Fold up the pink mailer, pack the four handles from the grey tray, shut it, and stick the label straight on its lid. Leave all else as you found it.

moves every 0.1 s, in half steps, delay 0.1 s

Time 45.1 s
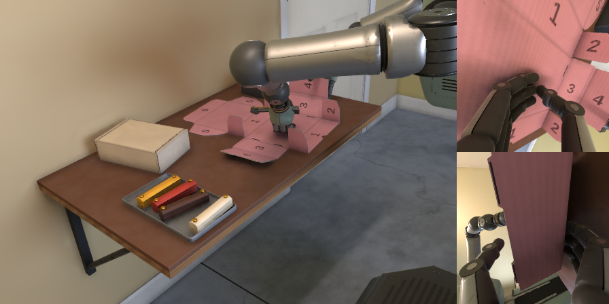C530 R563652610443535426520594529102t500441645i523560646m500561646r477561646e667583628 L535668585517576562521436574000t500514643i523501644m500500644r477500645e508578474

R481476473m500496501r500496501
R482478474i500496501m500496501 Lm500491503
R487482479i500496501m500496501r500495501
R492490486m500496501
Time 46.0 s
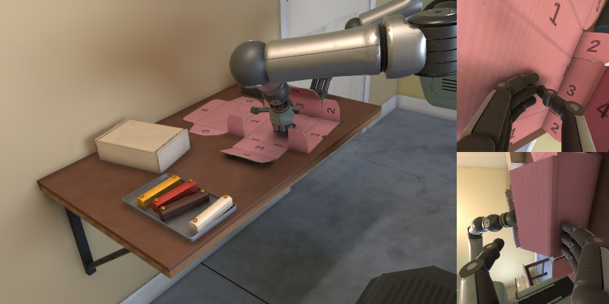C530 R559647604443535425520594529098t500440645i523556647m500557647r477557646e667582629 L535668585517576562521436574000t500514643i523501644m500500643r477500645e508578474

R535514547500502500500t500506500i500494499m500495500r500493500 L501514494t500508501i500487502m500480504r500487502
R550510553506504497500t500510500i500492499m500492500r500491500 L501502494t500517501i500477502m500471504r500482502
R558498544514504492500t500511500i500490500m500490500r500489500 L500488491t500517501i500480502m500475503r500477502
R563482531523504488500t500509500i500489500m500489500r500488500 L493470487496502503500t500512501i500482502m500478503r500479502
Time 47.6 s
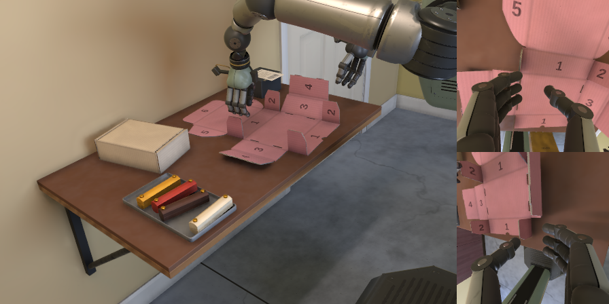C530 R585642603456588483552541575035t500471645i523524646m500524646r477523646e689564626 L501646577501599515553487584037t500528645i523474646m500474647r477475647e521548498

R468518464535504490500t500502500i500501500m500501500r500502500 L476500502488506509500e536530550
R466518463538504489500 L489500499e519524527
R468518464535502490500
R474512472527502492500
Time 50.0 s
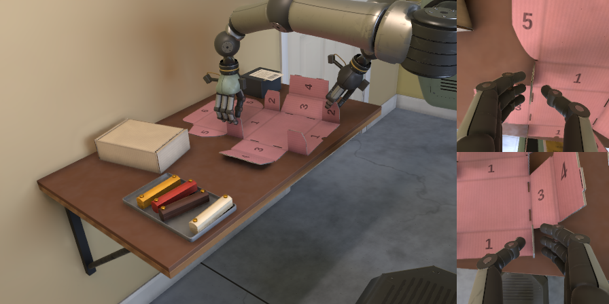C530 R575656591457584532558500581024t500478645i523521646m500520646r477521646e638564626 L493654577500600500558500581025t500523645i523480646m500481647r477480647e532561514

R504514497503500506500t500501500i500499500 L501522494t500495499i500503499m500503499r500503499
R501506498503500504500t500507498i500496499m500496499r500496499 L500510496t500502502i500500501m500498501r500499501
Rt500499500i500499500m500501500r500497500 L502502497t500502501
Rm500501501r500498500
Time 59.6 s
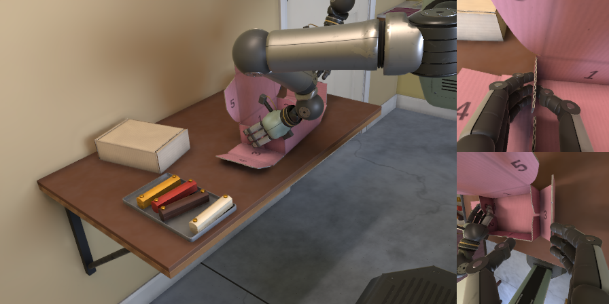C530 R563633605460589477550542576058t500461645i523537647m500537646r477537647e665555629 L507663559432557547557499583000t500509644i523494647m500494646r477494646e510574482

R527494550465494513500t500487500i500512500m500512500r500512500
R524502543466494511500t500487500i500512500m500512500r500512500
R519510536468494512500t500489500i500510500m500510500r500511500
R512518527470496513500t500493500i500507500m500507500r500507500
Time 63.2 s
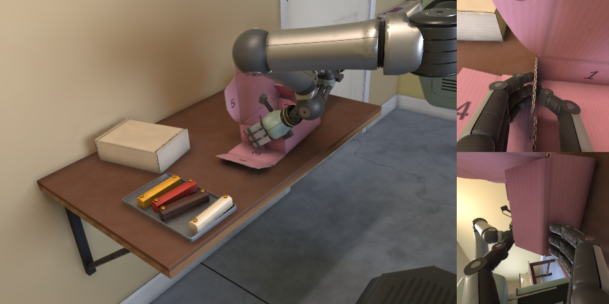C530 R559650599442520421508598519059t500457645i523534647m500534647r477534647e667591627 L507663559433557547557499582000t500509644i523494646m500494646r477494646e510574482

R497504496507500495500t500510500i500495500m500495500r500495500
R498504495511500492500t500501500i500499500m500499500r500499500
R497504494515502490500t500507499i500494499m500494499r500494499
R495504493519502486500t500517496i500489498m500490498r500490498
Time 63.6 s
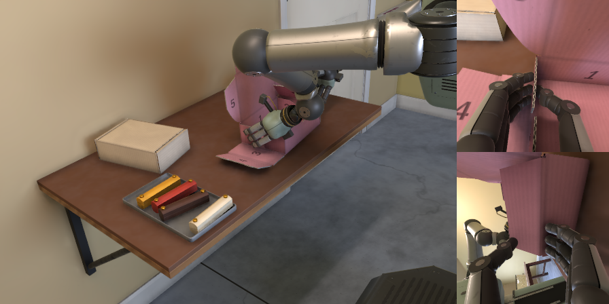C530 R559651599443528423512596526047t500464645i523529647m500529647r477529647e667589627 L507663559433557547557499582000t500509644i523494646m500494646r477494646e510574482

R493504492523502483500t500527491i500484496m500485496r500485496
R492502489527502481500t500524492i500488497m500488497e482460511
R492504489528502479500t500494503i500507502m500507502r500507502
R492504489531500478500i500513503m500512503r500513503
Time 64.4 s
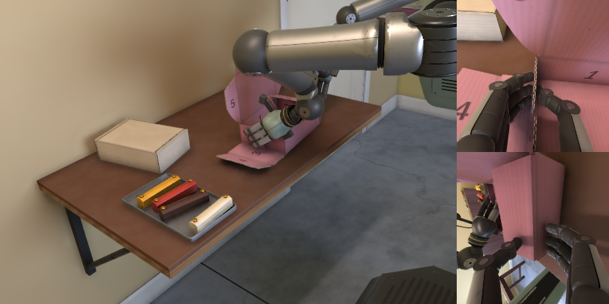C530 R557654596455570445538571560040t500472645i523530647m500529647r477530647e661575630 L507663559433557547557499582000t500509644i523494646m500494646r477494646e510574482

R494510490528502479500
R494512490528502479500
R494514490527502481500t500499501
R495514493523502483500t500501501
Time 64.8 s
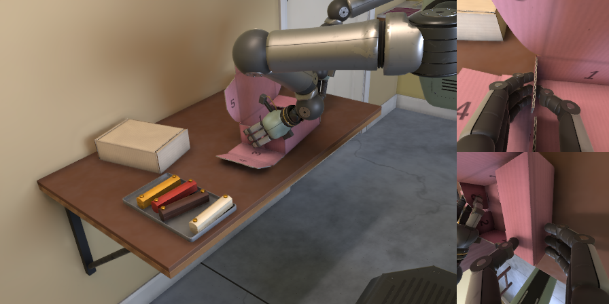C530 R556657595466586461548551571044t500467645i523528647m500528647r477528647e652570629 L507663559433557547557499582000t500509644i523494646m500494646r477494646e510574482

R496512495519502486500t500502500
Rt500503500
R499504497504500497500t500503500
Rt500504500
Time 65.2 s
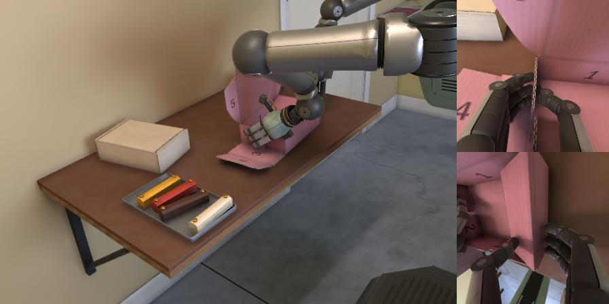C530 R555659595473592471552539576043t500467646i523528647m500528647r477528647e644567628 L507663559432557547556499583000t500509644i523494646m500494646r477494646e510575482

Rt500504499
Rt500505499
hold
R501506498504500497500t500502499i500496500m500497500r500496500
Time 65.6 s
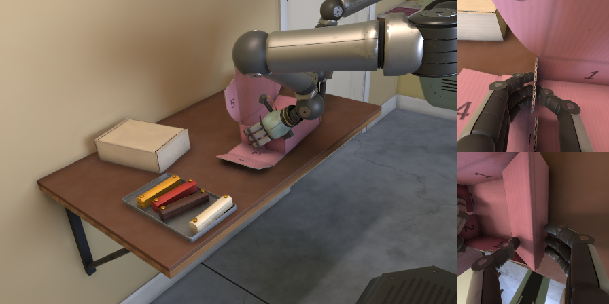C530 R555659594473592472552539576041t500469645i523528647m500528647r477528647e644567628 L507663559432557547556499583000t500509644i523494646m500494646r477494646e510575482

R499514497509500491500t500501500i500494500m500495500r500494500 L503520495
R497520496512500491500
R499520497512502491500i500494500m500495500r500494500 L503522495
R500518500508502493500i500494500m500495500r500494500
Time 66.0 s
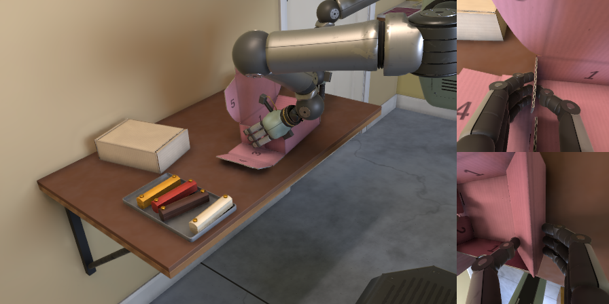C530 R555662594478595478554531578037t500469645i523523647m500524646r477523647e640566627 L507663559432557547556499583000t500509644i523494646m500494646r477494646e510575481

R502518501506500497500i500494500m500495500r500494500
R503518502i500500499m500495500r500500499
R503514502m500495500 L504522493
R503512504498500499500i500502500m500495500r500502500
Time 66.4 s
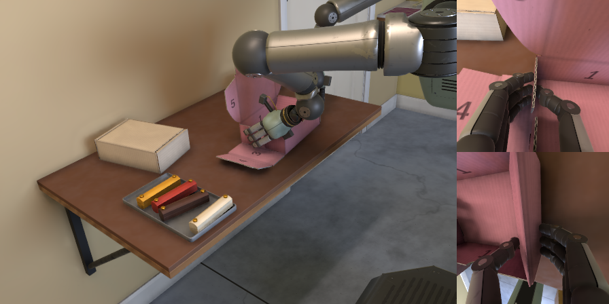C530 R556665595480596481555527579032t500469645i523519647m500518647r477519647e637567626 L507663559432557546556499583000t500509644i523494646m500494646r477494646e510575482

R503510504497500501500t500502499i500499500m500501500r500499500
R503508504496500503500t500513497i500494499m500497499r500494499
R503506504495500504500t500523492i500488496m500491496r500488496
R504506505t500530489i500486495m500487495r500486495
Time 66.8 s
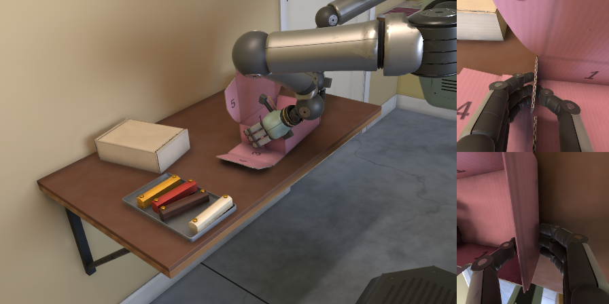C530 R556667596479595479554530579028t500471645i523517646m500516646r477517646e638569626 L507663559432557546556499583000t500509644i523495646m500494646r477494646e510575481

R504504505499500502500m500488495 L505522496
Rt500525489i500490497m500488496r500490497
Rt500523490i500490498m500488497r500491498
Ri500490498r500491498
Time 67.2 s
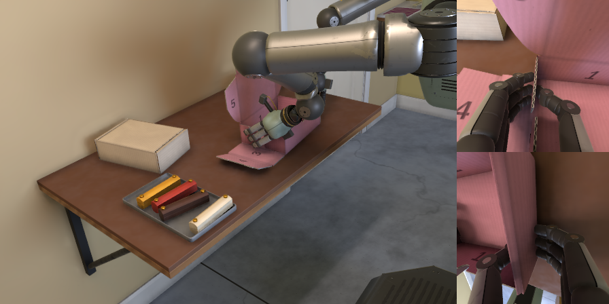C530 R557668596478595478554530578012t500480643i523510643m500510644r477510643e639570626 L507663559432557546556499583000t500509644i523495646m500494646r477494646e510575481

Rm500489497r500491498
Rt500522490i500491497
hold
hold
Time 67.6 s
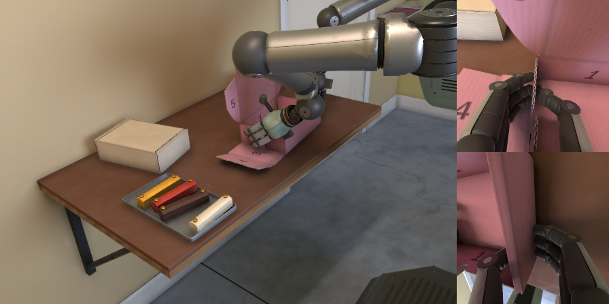C530 R557668597478595479554530578009t500481643i523508644m500508644r477508644e639569626 L507663559433557546556499583000t500509644i523494646m500494646r477494646e510575481

hold
L503518495t500487494i500507497m500507497r500508497
L503514495t500501500i500501500m500501500r500501500
L506506494506500510500i500499500m500499500r500499500
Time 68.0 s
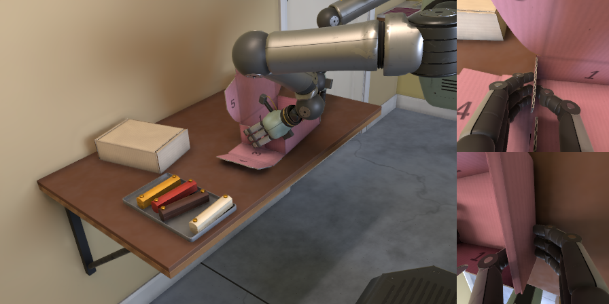C530 R557668597478595479554530578009t500482643i523508644m500508644r477508644e639569626 L507663559433557546556499583000t500509644i523494647m500494646r477494647e510575481

L507498492505500507500
L509484491503500499500t500500499i500499499m500499499r500499499
L513468489498500487500m500499499r500498499e488492473
Rt500522490i500492498m500489497r500490497 L518454485494502478500t500504499i500496499m500495499r500495500
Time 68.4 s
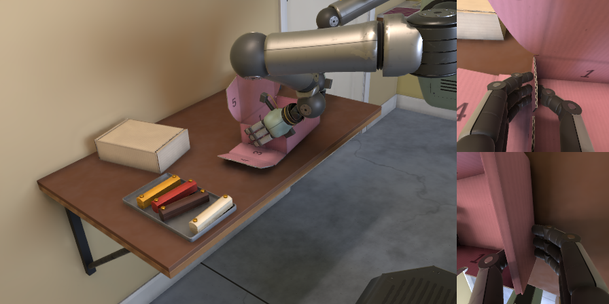C530 R556668596478595478554530579006t500483643i523506643m500507644r477507644e639569626 L509661558435559547557497582002t500512644i523492647m500492646r477492646e510575479

L521448482493504471500t500510500i500488499m500490500r500490500
L521448487493504467500t500512500i500489500m500490501r500490500
Rt500522489i500489496m500488495r500490497 L522454494494502465500t500508501r500493500
L523464504498500462500t500503501i500497501
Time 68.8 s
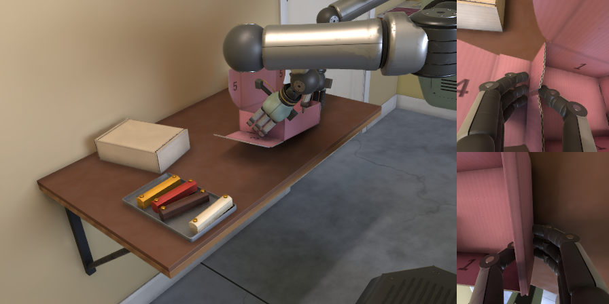C530 R556668596478595478554531578004t500484643i523507645m500506645r477506644e640569626 L513651555451575545557488581019t500520644i523482646m500483646r477483646e506568470

L525476512503500463500t500499501
L525488521508498465500
L526496528511494465500t500499500
L526500531512494463500
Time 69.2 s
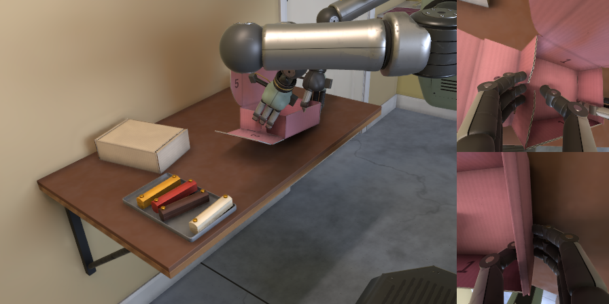C530 R556668596478595478554531578004t500484643i523506645m500506645r477505645e640569626 L519646559472583547551471581022t500521645i523481647m500482646r477481646e505565462

L526502531512494466500
L524502527510494469500
Ri500488495m500488495r500490495 L520502522510494474500
L513500514507496483500
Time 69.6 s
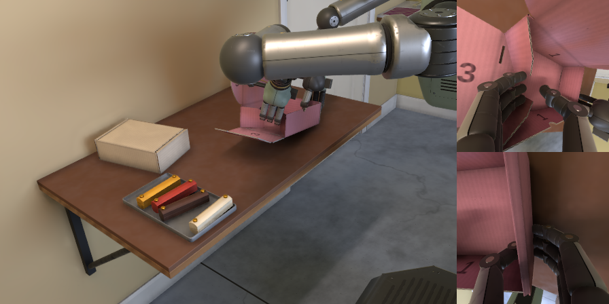C530 R556668596478595478554531578004t500484643i523506645m500506645r477505645e640569627 L524647565491584553538453580022t500521645i523481647m500482646r477481646e505569459

Lr500500501
hold
hold
Lr500501500
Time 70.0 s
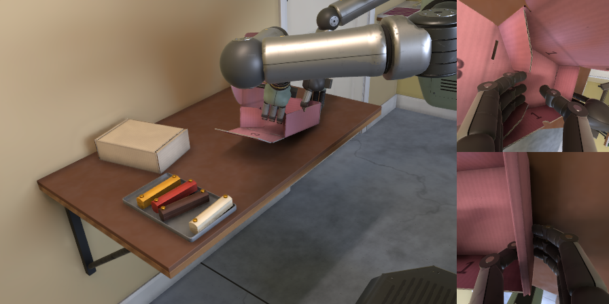C530 R556668596478595478554531578004t500484643i523506645m500506645r477505645e640569627 L525647567494583555534450580022t500521645i523481647m500482646r477480647e505571458

hold
L503502499
Lr500501499
hold
L500498500
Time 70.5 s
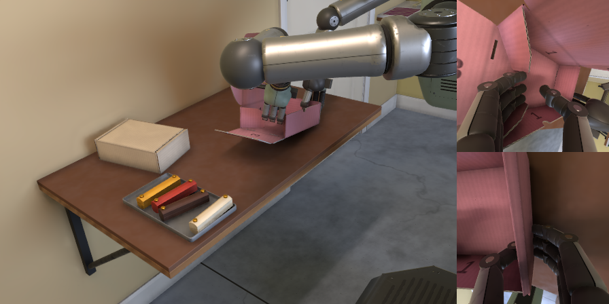C530 R556668596478595478554531578004t500484643i523506645m500506645r477505645e640569627 L526647567494583555534450580022t500521645i523481647m500482646r477481647e505571459

hold
L503502504501500498500t500499500i500502500m500501500r500502500
L514522524511502488500t500495500i500505500m500505500r500505500
L525542546522502478500i500505500e505552498
L526554556525500472500t500495500i500506500m500505500r500505500
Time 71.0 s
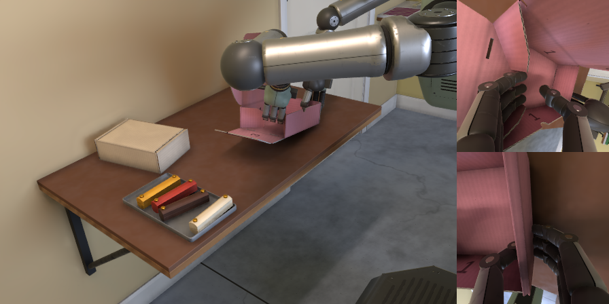C530 R557668596478595478554531578004t500484643i523506645m500506645r477505645e640569627 L527649569497582558533446578020t500520645i523482647m500483646r477483647e505574459

L529554560527500472500t500495500i500506500m500505500r500505500
R501498498 L530552558526500473500t500495500i500506500m500505500r500505500
L531546556523500476500t500495500i500506500m500505500r500505500
L534536554516500484500t500495500i500506500m500505500r500505500
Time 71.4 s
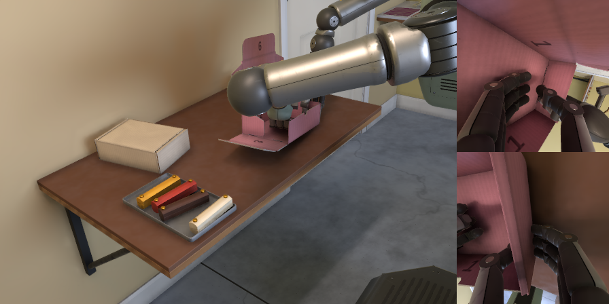C530 R556668596478595478554531578004t500484643i523505645m500505645r477506645e640569626 L533661582513569571520428566008t500514645i523489647m500489647r477488647e508588460

L534526549509500491500t500495500i500505500m500505500r500505500
L530516540t500495500m500504500r500504500
L525508530503500499500t500499500m500499500r500499500
L519506520t500496499i500503499m500501500r500501500
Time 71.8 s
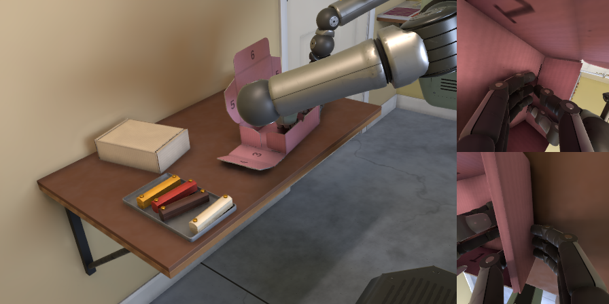C530 R557668596478595478554530578005t500483644i523505645m500505645r477505644e639569626 L539666593519562576514422560000t500509645i523495647m500495646r477495646e512597468

L514506512t500496498
L508506507m500501500r500501500
Lt500489495i500506498m500505498r500505498
Lt500493497i500503499m500503499r500503499
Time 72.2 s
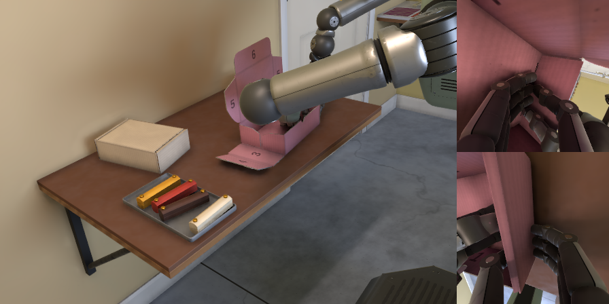C530 R557668597478595479554530578005t500483644i523505645m500505645r477505644e640569626 L541667597519562577514421560000t500509645i523497646m500495647r477496646e513598471

Lt500495498i500501500m500502499r500502500
Rt500518491i500492496m500492496r500493497 Lt500495498i500499500r500502499
Rt500506498i500497499m500497499r500497499 L505508498
R498490495496500503500t500499500i500500501m500501500r500501500 L504512497
R497476494492500502500i500501500 L504514497
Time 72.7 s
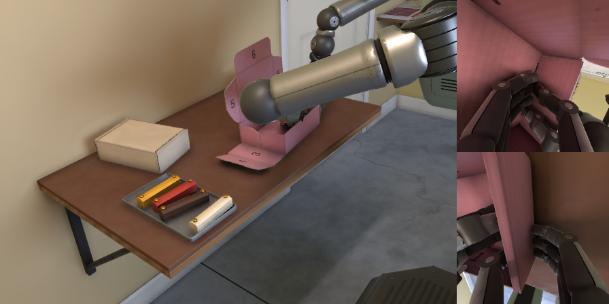C530 R557668597478595479554530578005t500483644i523506645m500506645r477506644e640569626 L541667597519562576515421560000t500508645i523500645m500495647r477496646e513598471

R497462494490498501500r500500499 L502514497
R494446494487498502500t500499500i500499498m500499499r500499499 Lr500501500
R495434493486498501500t500497500i500499499m500500499r500500499 L504514497
R494428494491500500500t500498500i500498498
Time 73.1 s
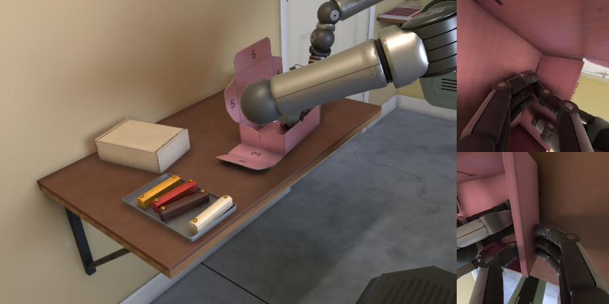C530 R556661596477593473554535576011t500482644i523510646m500510646r477510645e642567627 L541667597519562577515421560000t500509645i523499645m500496646r477497646e513598471

R494434494499500497500t500499500m500497498r500498498
R494458494t500501500r500496498
Rt500502500i500499499m500499499r500500499
Ri500506501m500506501r500505501
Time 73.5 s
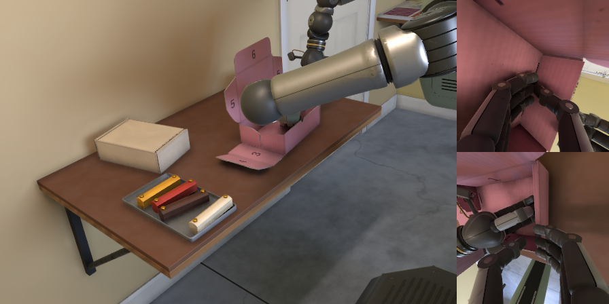C530 R555649595478593470554537575012t500480644i523510645m500510645r477510644e642562627 L541667597519562577514421560000t500509645i523499645m500497646r477497646e513598471

Ri500508501m500507501r500507502
Rt500500501i500507501m500507501r500506502
Ri500504501m500504501r500504502
R503500502i500502501
